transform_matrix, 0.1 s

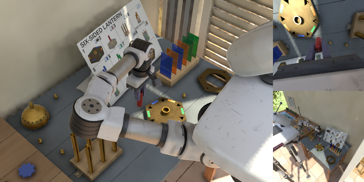R 617 -153 135, 1 0 -100, -1 100 0, 21. Base. Camera 74 600 1123, 41 -56 -72, -80 -60 1
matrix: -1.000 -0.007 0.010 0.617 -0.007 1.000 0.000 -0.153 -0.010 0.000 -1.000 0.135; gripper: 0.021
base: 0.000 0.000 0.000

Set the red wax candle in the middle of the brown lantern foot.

matrix: -1.000 -0.006 0.004 0.573 -0.006 1.000 -0.003 -0.186 -0.004 -0.003 -1.000 0.132; gripper: 0.000
